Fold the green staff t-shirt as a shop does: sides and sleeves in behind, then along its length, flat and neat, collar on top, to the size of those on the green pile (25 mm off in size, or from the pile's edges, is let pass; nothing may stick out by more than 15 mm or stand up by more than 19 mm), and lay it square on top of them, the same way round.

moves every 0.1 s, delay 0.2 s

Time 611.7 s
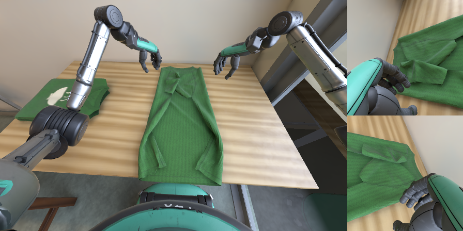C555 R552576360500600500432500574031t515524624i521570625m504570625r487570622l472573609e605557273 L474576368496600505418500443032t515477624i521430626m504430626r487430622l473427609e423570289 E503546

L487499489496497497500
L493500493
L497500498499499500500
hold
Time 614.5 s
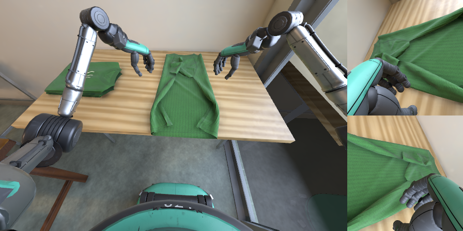C555 R552576360500600500432500574031t515524624i521570625m504570625r487570622l472573609e605557273 L469576363500600500420500439032t515477624i521430626m504430626r487430622l473427609e420572287 E503546

R500488499e495494499 L500488499e499487498
R500479499501500500500e493486498 L500479499501500500500e499476497
R500472499e491481498 L500473499e499470496
R500470499e491479499 L499469499e500468497
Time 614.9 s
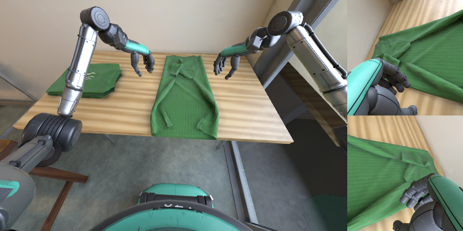C554 R552575361500600500432500574031t515524624i521570625m504570625r487570622l472573609e604558274 L469575365500600500420500440032t515477624i521430626m504430626r487430622l473427609e420571287 E503546

R499474500e492479499 L500473500e501471497
R500479500e493480498 L500479500e501474496
R500481500e494480498 L500481500e501475496
R500480500e494480498 L500480500e502475496
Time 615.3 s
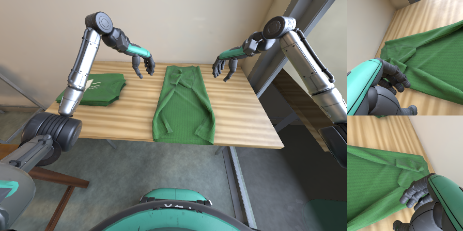C551 R552575365500600501432500574031t515524624i521570625m504570625r487570622l472573609e600560279 L470575369500600501420500440032t515477624i521430626m504430626r487430622l473427609e420569291 E503546

R500480500e493480498 L500479500e502475497
R500480500e493480498 L500480500e502475496
R500482500e493480498 L500482500e501475496
R499486500e493482497 L500487500e501477495
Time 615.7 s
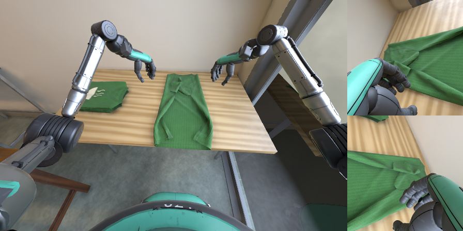C550 R552577369500600500432500574031t515524624i521570625m504570625r487570622l472573609e598562281 L470576373500600501420500440032t515477624i521430626m504430626r487430622l473427609e421569293 E503546

R500494500499500500500e494491498 L500494500499500500500
L500499500
hold
R500499501 L500499501
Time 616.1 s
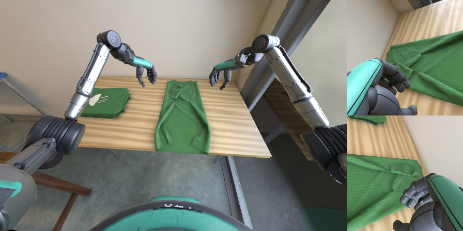C548 R552580371500600500432501574031t515524624i521570625m504570625r487570622l472573609e596564283 L470580375500600500420499440032t515477624i521430626m504430626r487430622l473427609e422570294 E503546

hold
hold
R498501496500499500500 L501501496
R497506492500498500500 L504506492500501500500
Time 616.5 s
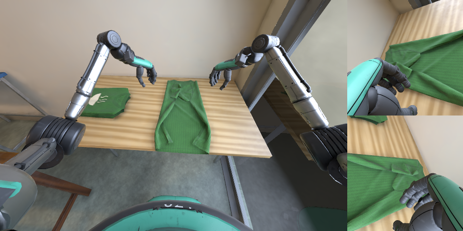C549 R552580371500600500433501574031t515524624i521570625m504570625r487570622l472573609e596564282 L470580375500600500420499440032t515477624i521430626m504430626r487430622l473427609e421569294 E503546

R495511488500497500500 L506512488500502500500
R494514485500497500500 L507514485500503500500
R493516483500496500500 L508516483500503500500
R493517481500496500500 L509517481500503500500
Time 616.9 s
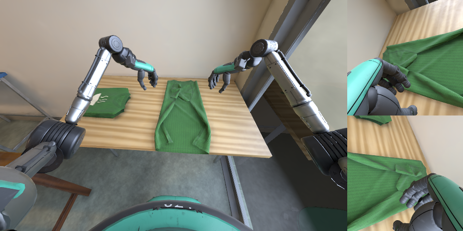C549 R551584367501600500430501571031t515524624i521570625m504570625r487570622l472573609e597567279 L472584370500600500419500442032t515477624i521430626m504430626r487430622l473427609e420573291 E503546

R492519480500496500500 L509520479500504500500
R492521479500495500500 L510521478500504500500
R491522478500495501500 L511522477500504500500
R490522477500494501500 L511522477500504500500
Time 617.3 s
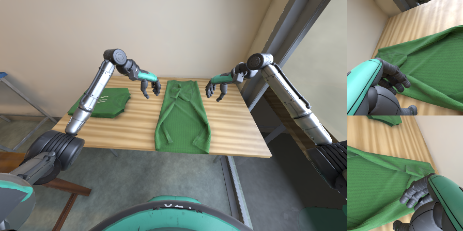C548 R548592359501600500426501567031t515524624i521570625m504570625r487570622l472573609e600572273 L476592362500600500416500446032t515477624i521430626m504430626r487430622l473427609e419579285 E503546

R490522476500494500500 L511523476500504500500
R490523476500494500500 L511524475500504500500
R490524476500495500500 L512524475500505500500
R490523476499495500500 L511523476500505500500
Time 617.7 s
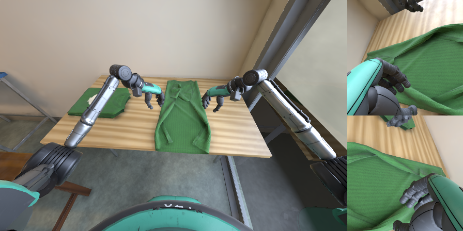C548 R544602350500600501421500561031t515524624i521570625m504570625r487570622l472573609e603576266 L480602353499600500413500450032t515477624i521430626m504430626r487430622l473427609e417585278 E503546

R491522477499495500500 L511523476500504500500
R491522478500495500500 L510523477499504500500
R491521479500495500500 L510521478499504500500
R492520480500495500500 L510519479500504499500
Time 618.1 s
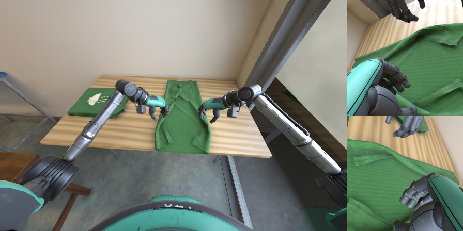C548 R540611340501600500416500555031t515524624i521570625m504570625r487570622l472573609e604579259 L485611343499600500410500456032t515477624i521430626m504430626r487430622l473427609e415590271 E503546

R493518481500495500500 L509518481500503499500
R493517483500496501500 L508517483500503500500
R494514485500497501500 L507514485
R495512488500497500500 L506513487500502500500
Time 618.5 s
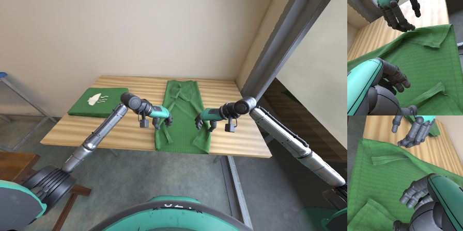C548 R537619332500600500413500549031t515524624i521570625m504570625r487570622l472573609e606581254 L489619335500600500408500460032t515477624i521430626m504430626r487430622l473427609e415592265 E503546

R497508492 L504508492
L502503496500501500500
hold
L500500500
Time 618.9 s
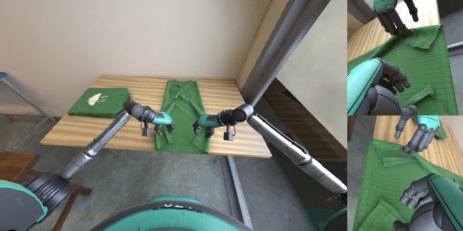C548 R535623329500600500412500547031t515524624i521570625m504570625r487570622l472573609e606582252 L490623331500600500407500462032t515477624i521430626m504430626r487430622l473427609e414594262 E503546

hold
hold
R500499499
hold
R500499499
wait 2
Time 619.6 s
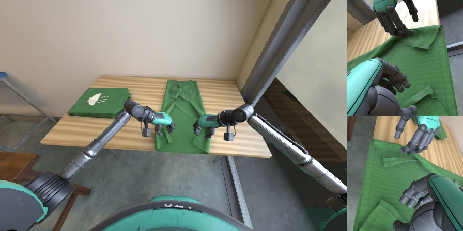C548 R535622329500600500412500547031t515524624i521570625m504570625r487570622l472573609e606582252 L490623331500600500407500462032t515477624i521430626m504430626r487430622l473427609e414594262 E503546

R498503500 L502502500
R496506500 L504505500
R494508499500501500500 L506509500500499500500
R493509499 L506511499
R493511500500501500500 L507512499500499500500
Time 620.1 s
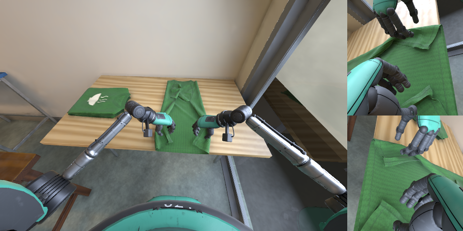C548 R534624329500600500412500547031t515524624i521570625m504570625r487570622l472573609e605582252 L492625331500600500408500462032t515477624i521430626m504430626r487430622l473427609e415594262 E503546

R493513500500501500500 L506513499500499500500
R494514500 L506514499
R495514500500501500500 L505514499500499500500
R497513500500502500500 L504514500500498500500
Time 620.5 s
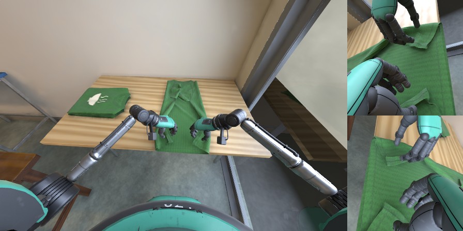C548 R531630329500600500413500549031t515524624i521570625m504570625r487570622l472573609e603585252 L494630331500600500408500460032t515477624i521430626m504430626r487430622l473427609e417595261 E503546

R498513500 L503514500
R498513500 L502513500
R498513500500501500500 L501512500501499500500
R499511499 L501511500
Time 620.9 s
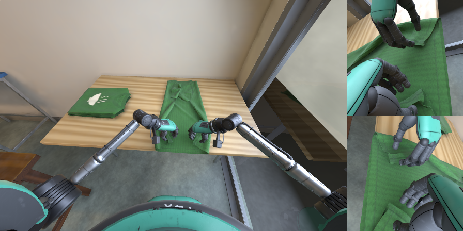C548 R530635329500600500413500550031t515524624i521570625m504570625r487570622l472573609e601586251 L496636331500600500409500459032t515477624i521430626m504430626r487430622l473427609e419597260 E503546

R499508499 L501508499500499500500
R500504500 L500504499
hold
R500499500501501500500
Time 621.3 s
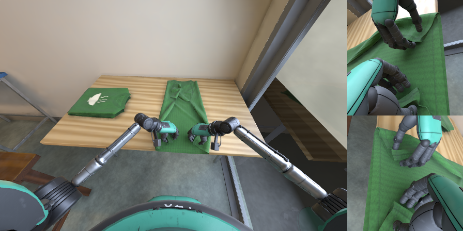C548 R529639329500600500414500551031t515524624i521570625m504570625r487570622l472573609e600587250 L496639331500600500409500458032t515477624i521430626m504430626r487430622l473427609e419597259 E503546

R500499500
hold
Rt500503500i500498500m500497500r500497500l500497500 Lt500498500i500504500m500503500r500503500l500503500
Rt500505500i500495500m500495500r500494500l500495500 Lt500495500i500506500m500506500r500505500l500505500
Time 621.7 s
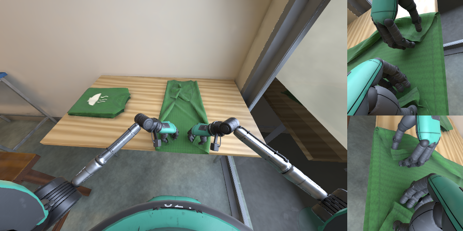C548 R529639329500600501414500552031t515524624i521570625m504570625r487570622l472573609e600587250 L496639331500600500409500458032t515477624i521430626m504430626r487430622l473427609e419597259 E503546

Rt500505500m500495500l500495500 Li500506500r500505500
R500500500t500505500i500495500m500495500r500494500l500495500 Lt500496500i500506500m500506500r500505500l500505500
Rt500504500i500495500m500495500r500494500l500494500 Lt500496500i500506500m500506500r500505500l500505500
Rt500504500i500495500m500495500r500494500l500494500 Lt500496500i500506500m500506500r500505500
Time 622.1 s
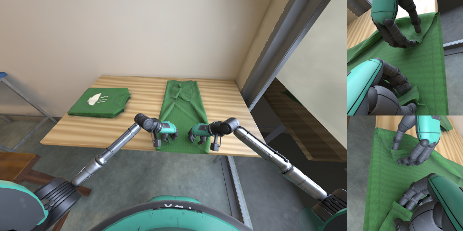C548 R530639329500600501414500552021t515529624i521565625m504565625r487564622l472567609e600587250 L496639331500600500409500458021t515472624i521436626m504436626r488435622l473432609e419597259 E503546

Rt500504500i500495500m500495500r500494500l500494500 Lt500496500i500506500m500506500r500505500l500504500
Rt500505500i500495500m500495500r500494500l500494500 Lt500495500i500506500m500506500r500505500l500504500
Rt500505500i500495500m500495500r500494500l500494500 Lt500495500i500507500m500506500r500505500l500504500
Rt500505500i500495500m500495500r501494500l501494500 Lt500495500i500507499m500506499r500505500l500504500
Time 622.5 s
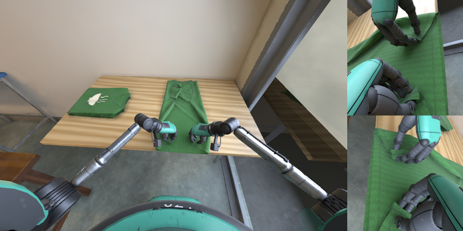C548 R530639329500600501414500552009t515534625i521559626m504558625r487557622l472560609e600587250 L496639331500600500409500458010t515468624i521444626m504443626r487441622l472438609e419597259 E503546

Rt500505500i500494500m500495500r501494500l501494500 Lt500495500i500508498m500506499r500505500l500504500
Rt500505500i500494500m500494500r500494499l500494500 Lt500495500m500506500r500505500l500504500
Rt500505500i500494499m500494500l500495500 Lt500494500m500505500r500505500l500504500
Rt500507499i500493498m500494499 Lt500492499r500505500l500504500
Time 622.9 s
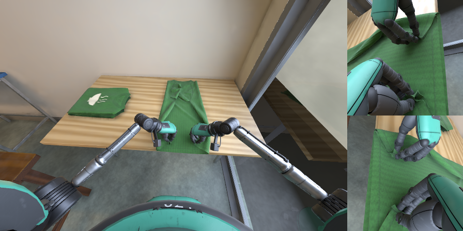C548 R529639329500600501414500552000t515539625i521553626m504553626r488549622l473552610e600587250 L496639331500600500409500458000t515465625i521450625m504449626r487448622l472443609e419597259 E503546

Rt500508499m500495499 Lt501487496i499506498m500504497r500504500l500507500
Rt501512496i499493498m501496498 Lt503471488i498515494m501509495
Rt503528487i497484493m501492495 Lt506458477i497523489m501513493
Rt505542476i496475488m501488493 Lt506455474i497525487m502514493
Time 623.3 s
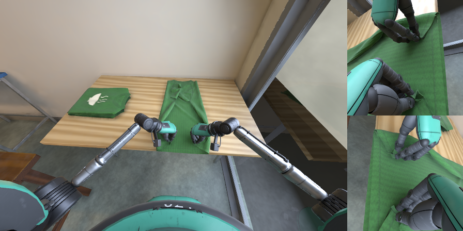C548 R529639329500600501414500552000t516539626i522552626m504549626r487547621l473549610e600587250 L496639331500600500409500458000t515463625i521449626m504451626r487453622l472450609e419597259 E503546

Rt505545473i494475487m501487492 Lt506455473i497525487m501513492
Ri492479489
Ri495477488
Lt506455473i497526486
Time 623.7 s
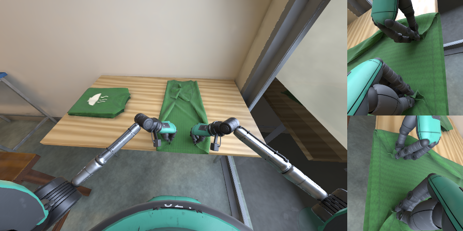C548 R529639329500600501414500552000t515542625i523549625m505549626r487547621l473549610e600587250 L496639331500600500409500458000t515462625i521450626m503454625r487453622l472451609e419597259 E503546

Ri496476487
hold
Ri496475487
Rm501486493
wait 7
R500497499500499500500 L500497499500501500500
R500494498500498500500 L500494498
R501490497500498500500 L500491498500502500500
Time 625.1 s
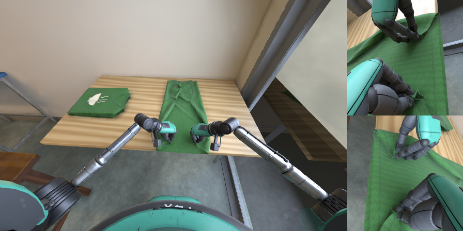C548 R529639329500600501414500551000t514543624i522550626m503549626r487547621l473549610e601587250 L496639331500600500409500458000t515462625i521449626m503453625r487453622l472451609e419597259 E503546

R501489496500497500500 L499489497500503500500
R500488496500497500500 L499487497500503500500
R500488497499497500500 L499488496500503500500
R500489497 L499489497500503500500
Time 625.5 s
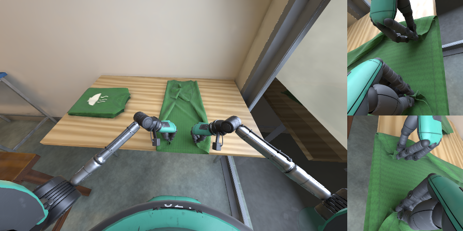C548 R530635327500600501412500548000t514543624i522550626m503549626r487547621l473549610e602586250 L496635330500600500408500461000t515462625i521449626m503453625r487453622l472451609e418596260 E503546

R501492497500498500500 L499492498
R500496498 L500495499
hold
hold
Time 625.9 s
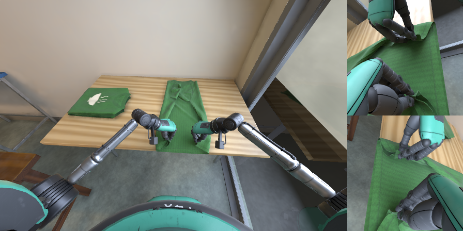C548 R530631326500600500411500546000t514543624i522550626m503549626r487547621l473549610e603585250 L495632329500600500407500464000t515462625i521449626m503453625r487453622l472451609e417596260 E503546

hold
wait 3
R500497499500498500500 L499497499500502500500
R501495498500497500500 L499495498500504500500
R501494497500495500500 L499494497500505500500
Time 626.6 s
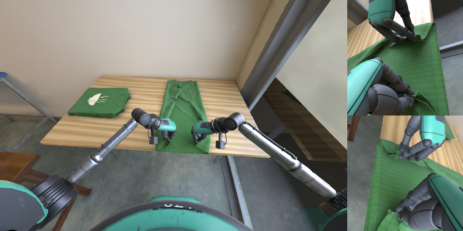C548 R530631326500600500410500545000t514543624i522550626m503549626r487547621l473549610e603585251 L495631329500600500407500464000t515462625i521449626m503453625r487453622l472451609e417596261 E503546

R500495496500494500500 L499495496500506500500
R500495495500494500500 L499495495500506500500
R500495495500493500500 L499494494500507500500
R500495495499493500500 L499495494499507500500
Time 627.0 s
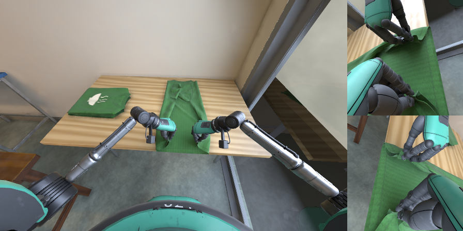C548 R530629324500600501407500538000t514543624i522550626m503549626r487547621l473549610e604584251 L495629327500600501404500472000t515462625i521449626m503453625r487453622l472451609e416595262 E503546

R500497494499492500500 L499496494499508500500t506455474
R500498493500492500500 L500498494500508500500
R500499493500492500500 L500499493500508500500
R499500493500493500500 L500500492500507500500
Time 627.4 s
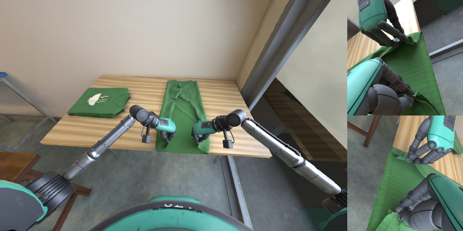C549 R530627322500600500404500527000t514544624i522550626m503549626r487547621l473549610e605583252 L495627325500600500402500482000t515462625i521449626m503453625r487453622l472451609e415594263 E503546

R499502493500493500500t507541475 L500502493500507500500
R499503494500494500500 L501503493500507500500
R499504494500494500500 L501503494500506500500
R499503495500495500500 L500503494499505500500
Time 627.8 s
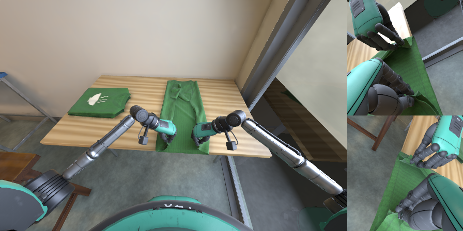C548 R530628319500600500402500518000t514544624i522550626m503549626r487547621l473549610e605582252 L495628322500600501400500492000t515462625i521449626m503453625r487453622l472451609e414593263 E503546

R499503495499496500500 L500503495499504500500
L500502497
R499500499500499500500
hold
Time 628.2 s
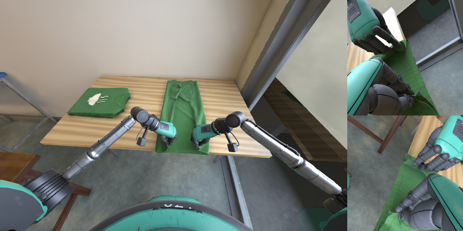C548 R529629318500600500401500513000t514544624i522550626m503549626r487547621l473549610e605582252 L495629320500600500400500498000t515461625i521449626m503453625r487453622l472451609e414593263 E503546

hold
R500500500
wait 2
R499501499500500501500 L501501500501500499500
R497502498500499502500 L502503499501501498500
R496504497500499503500 L503504499500501497500
R495505497501499504500 L504505499500501496500
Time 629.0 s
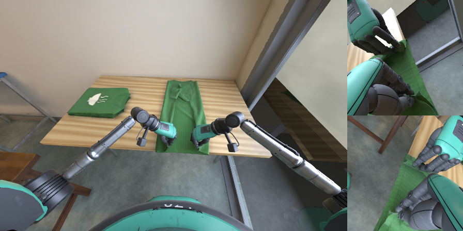C549 R529630318500600500401500512000t514544624i522550626m503549626r487547621l473549610e605583252 L495630320501600500400501498000t515461625i521449626m503453625r487453622l472451609e414593262 E503546

R495506498501499504500 L504506499500501496500
R495507498501499504500 L504507498500501496500
R496508498500499504500 L503508498500501496500
R496508498500499504500 L503509499500501496500
